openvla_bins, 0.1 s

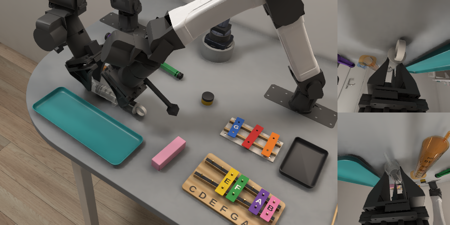R -206 -77 962, 39 81 44, 54 -59 60, 31. L -115 -26 930, -53 30 79, -55 59 -60, 19. Camera 1486, 7 -68 -73

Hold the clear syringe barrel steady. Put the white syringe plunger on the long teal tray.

131 128 127 127 131 126 71 131 127 126 127 131 125 32
